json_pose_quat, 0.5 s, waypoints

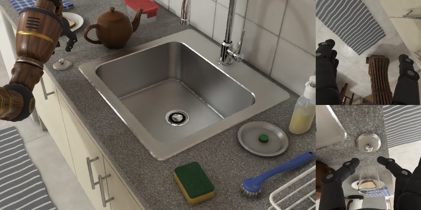R 698 -122 239, 27 15 -95, -50 86 0, 37, tips 0 -28 145, 23 102 129, 0 26 147, -23 102 129. L 699 236 241, 0 0 -100, 0 -100 0, 126, tips 0 76 145, 23 -74 147, 0 -74 147, -23 -74 147. Camera -299 -688 900, 75 17 -64, 21 -98 -1
{"right": {"position": [0.698, -0.122, 0.239], "rotation": [0.150, -0.258, 0.954, 0.040], "gripper": 0.037, "thumb": [0.000, -0.028, 0.145], "index": [0.023, 0.102, 0.129], "middle": [0.000, 0.026, 0.147], "ring": [-0.023, 0.102, 0.129]}, "left": {"position": [0.699, 0.236, 0.241], "rotation": [0.000, -1.000, 0.000, 0.000], "gripper": 0.126, "thumb": [0.000, 0.076, 0.145], "index": [0.023, -0.074, 0.147], "middle": [0.000, -0.074, 0.147], "ring": [-0.023, -0.074, 0.147]}}

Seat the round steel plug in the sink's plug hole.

{"right": {"position": [0.696, -0.120, 0.202], "index": [0.023, 0.102, 0.130], "ring": [-0.023, 0.102, 0.130]}}
